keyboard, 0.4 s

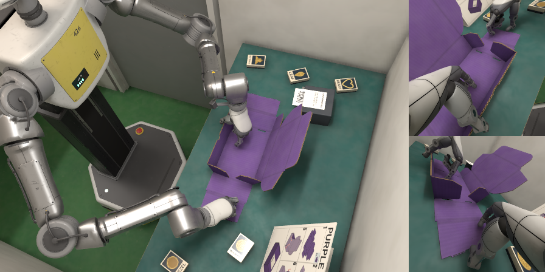R -92 1180 344, 5 99 12, 90 -10 43, 31, tips 14 17 122, 17 81 123, 7 47 81, -11 43 71. L -59 1150 626, -42 89 17, -55 -40 74, 59, tips 10 2 134, 16 -99 136, 7 -47 80, -11 -44 71. Base. Camera 1188, -12 87 47, 99 13 0

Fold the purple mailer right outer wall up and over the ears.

R> a3 r9 s7 i2 l1 x5 thumb 0 2 1 L> z3 index 0 -5 -1
